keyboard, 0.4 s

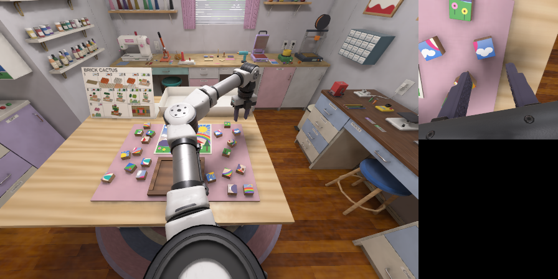R 161 449 605, 0 100 0, 94 0 34, 46. Base. Camera 575, 0 71 71, 100 0 0

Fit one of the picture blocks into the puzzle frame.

> a1 f42 w4
